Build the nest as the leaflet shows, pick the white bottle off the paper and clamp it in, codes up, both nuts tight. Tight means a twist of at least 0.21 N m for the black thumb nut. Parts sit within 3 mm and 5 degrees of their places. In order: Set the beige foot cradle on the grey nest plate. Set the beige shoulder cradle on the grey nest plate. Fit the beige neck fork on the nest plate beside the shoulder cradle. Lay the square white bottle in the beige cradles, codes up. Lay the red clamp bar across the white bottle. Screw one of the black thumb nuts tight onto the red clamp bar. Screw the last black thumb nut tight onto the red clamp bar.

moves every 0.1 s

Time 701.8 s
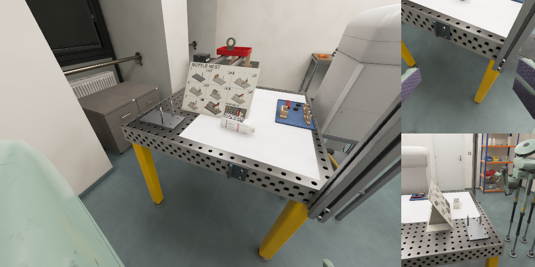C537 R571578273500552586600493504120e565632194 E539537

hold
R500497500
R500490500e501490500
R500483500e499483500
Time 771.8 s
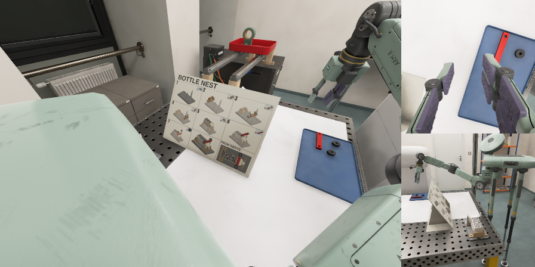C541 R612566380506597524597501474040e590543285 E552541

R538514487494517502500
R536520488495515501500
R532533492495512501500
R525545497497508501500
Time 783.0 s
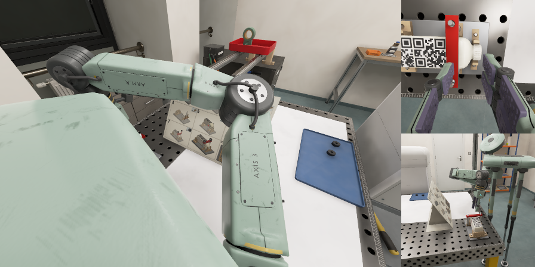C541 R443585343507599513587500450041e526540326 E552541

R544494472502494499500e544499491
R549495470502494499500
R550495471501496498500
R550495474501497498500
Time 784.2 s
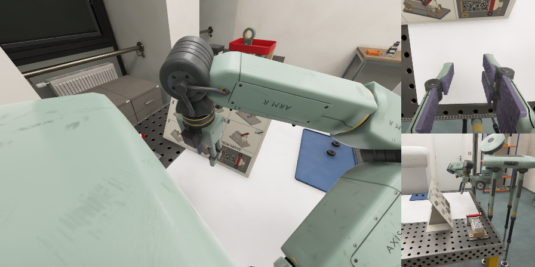C542 R510576324515597520580500440041e584540292 E552541

R557491506501515498500e526496451
R557491507501515497500e521493449
R557492508502515497500e517496453
R557493510502514497500
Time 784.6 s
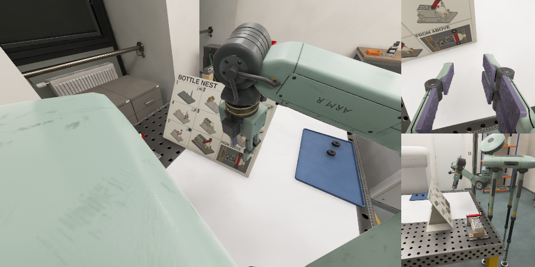C541 R534573327522596518566499425041e593538272 E552541

R557495512502513498500e510500464
R555497514502512498500e505494465
R556497516502511497500
R554499518502509497500
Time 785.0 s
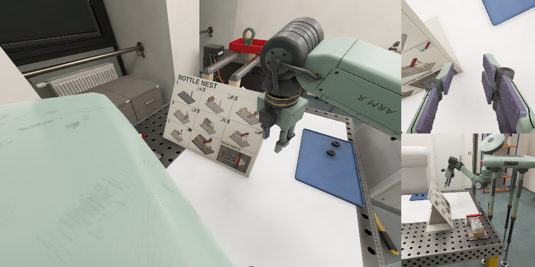C541 R557571333527595516552499415041e597538258 E552541

R555502521502508497500
R553504522502507497500
R551504524502506497500
R551506526501505497500e503509506
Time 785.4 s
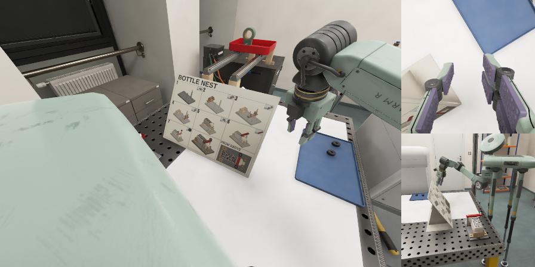C541 R579573342532594515544499410041e598541255 E552541

R551507528501505497500e503510510
R550508528502504497500
R550508528502503497500
R550510527502502497500
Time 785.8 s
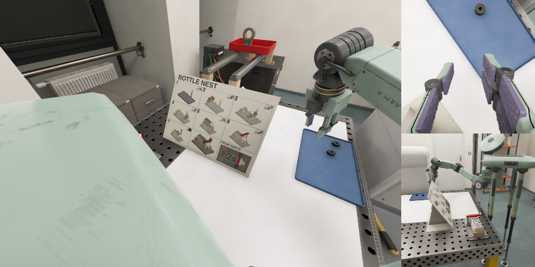C541 R598575352535593514539499408041e599545260 E552541

R550513527502500497500
R551516525502498497500
R549519522502496497500
R548522520502494497500
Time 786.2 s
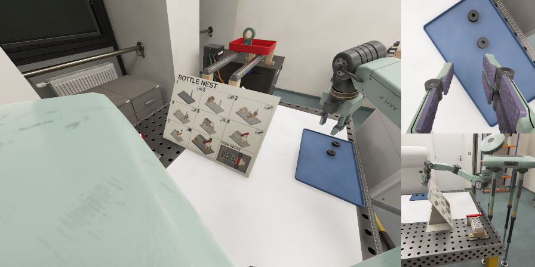C541 R622583363537591517541500409041e600549265 E552541

R547526519502491497500
R547528517502488498500
R545530515502486498500
R543533512502485498500
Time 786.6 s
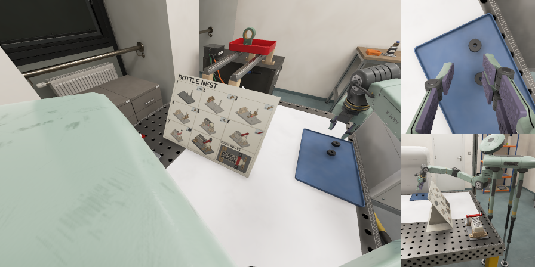C541 R641595369536590524556500417041e602558267 E552541

R536530510502485498500
R528525507501487498500
R516516505501492498500
R506508503
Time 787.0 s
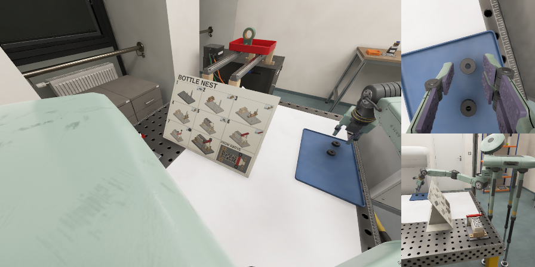C542 R652603371533589530568500426041e603565268 E552541

R501502502
hold
hold
R499500501500499500500
R500501501500499500509
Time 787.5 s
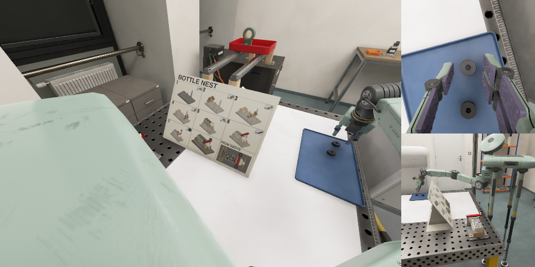C541 R652604371533589531568500427041e603565268 E552541

R502506502
R503513503
R504516503
R504516503
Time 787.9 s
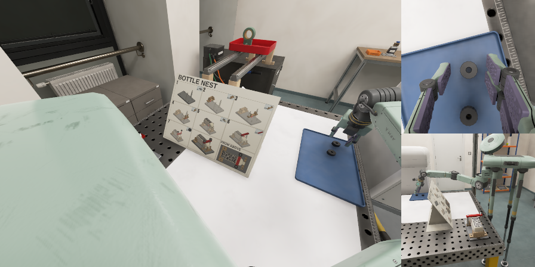C542 R653608373533589531569500427050e603568269 E552541

R503513502
R501511502
R501506501
hold
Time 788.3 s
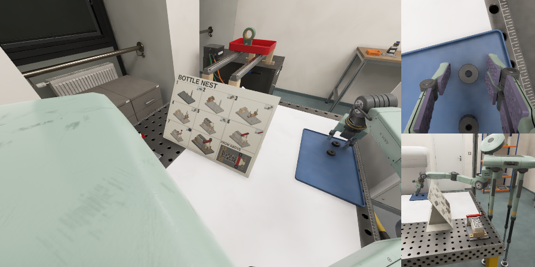C541 R654613373533589531568500427050e603570270 E552541

hold
hold
R500501500
R500502500
R500502500
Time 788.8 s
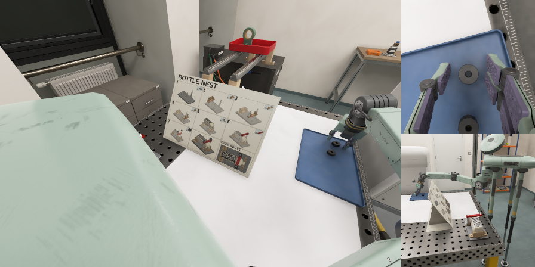C541 R654613373533589531569500427050e603570270 E552541

hold
hold
R500500500500500500471
hold
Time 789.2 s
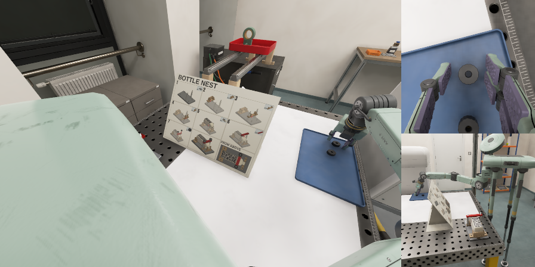C541 R654613373533589531569500427048e603570270 E552541

hold
hold
hold
hold
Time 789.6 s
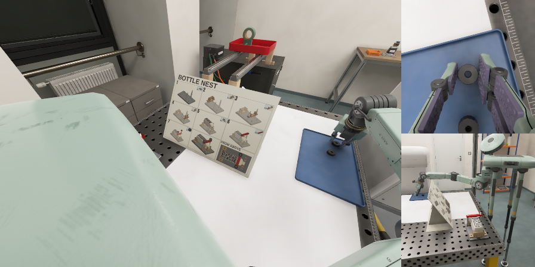C541 R654613373533589531568500427029e603570270 E552541

hold
hold
R500499500
R500491500
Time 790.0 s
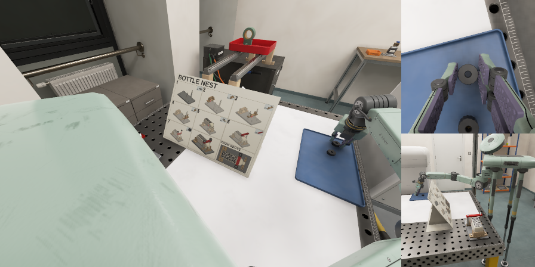C542 R654613373533589531568500427029e603570270 E552541

R499483500
R499479500
R500480500
R501487500
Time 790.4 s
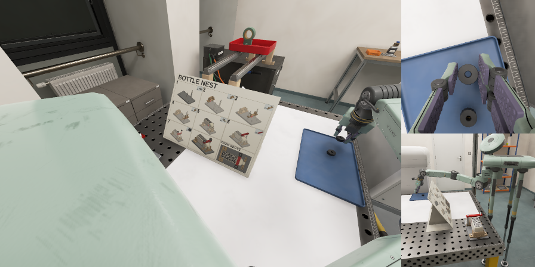C541 R654604373533589531568500427029e602566271 E552541

hold
hold
hold
hold
R491494497
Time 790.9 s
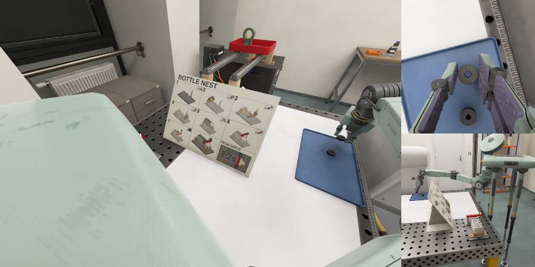C541 R653604373533589531568500427029e602566271 E552541

R481487494
R470478491500501500500
R462472489e502488484
R458470488e501487485
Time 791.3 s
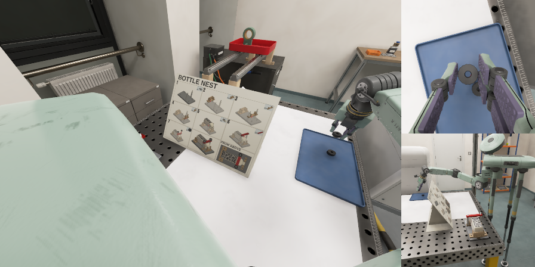C541 R640594369534589531568500426029e603562264 E552541

R457469487499501501500e499483487
R456469487e497479488
R455469487500501501500e496479490
R456469487500501501500e495479492
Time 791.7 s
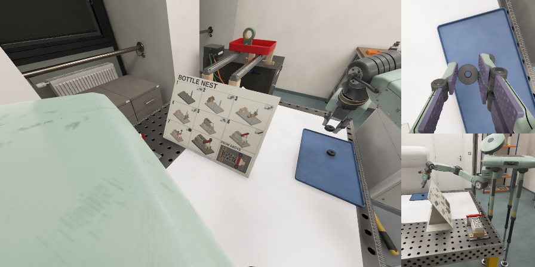C542 R621581364534589531567500425029e602554259 E552541

R455467487e494479494
R456469487499501501500e494481497
R455470486499500501500
R454471485499498501500
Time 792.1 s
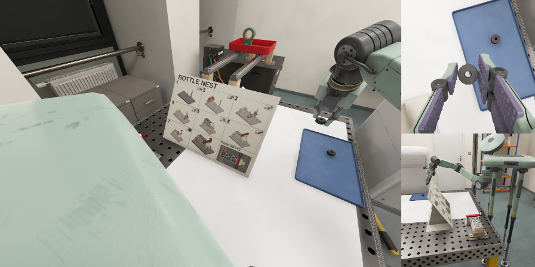C542 R603568358534589531567500425029e600546256 E552541

R452472484500497500500
R453476483500495500500
R451478482499493501500
R451480480499491501500
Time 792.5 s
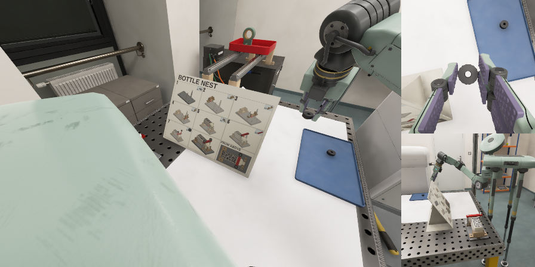C541 R583559350532589533572500431029e597539253 E552541

R449482480499490501500
R448486482499488501500e497494501
R447490485499486501500e498497506
R445495490500484501500e497497511
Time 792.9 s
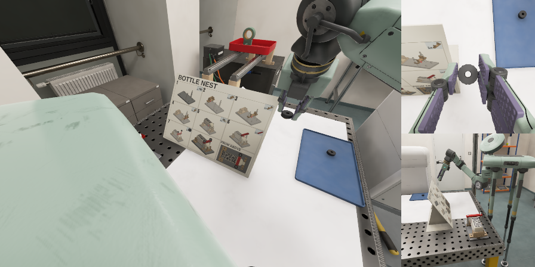C541 R564554343526589537582500443029e596535253 E552541

R445499495500484501500e496497516
R444504500499482501500
R445508504499481501500
R446511508500481500500
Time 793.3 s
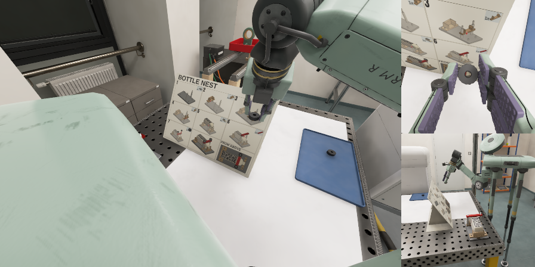C542 R538555343515589543595500468029e593534261 E552541

R447513511500481501500
R448514512500481501500e494512542
R448515512500480501500e493520549
R447516511500480501500e488515545
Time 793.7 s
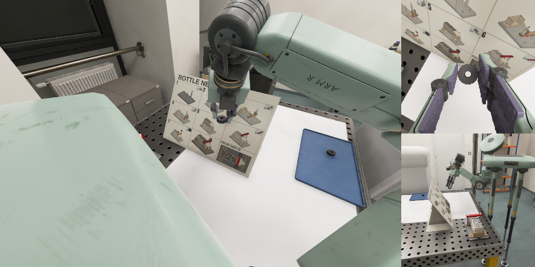C542 R516562348502589545600500496029e590537278 E552541

R447515511500481500500e484507538
R447514511501482500500e481506538
R447515512501483501500e478517546
R448515511500484501500e475518545
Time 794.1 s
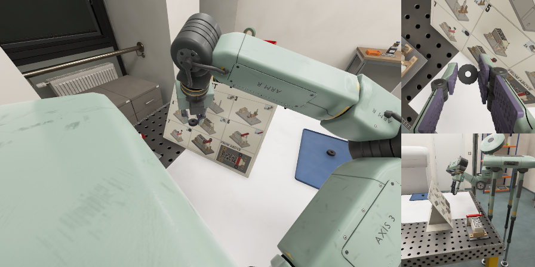C541 R493568352490589544598500521029e582541296 E552541

R446516511500485501500e471511539
R447515511501486500500
R448515510501488501500
R447516511500489501500
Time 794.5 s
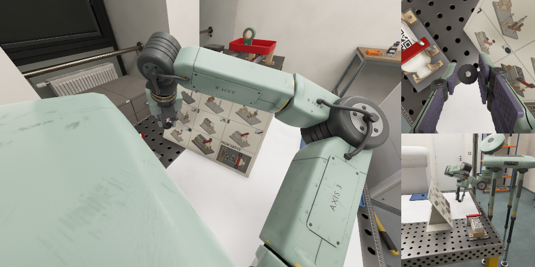C541 R471575357482589541592500540029e568544311 E552541

R448516511500490501500
R449516511501491500500
R453514510501493501500e464506522
R462511508501495501500
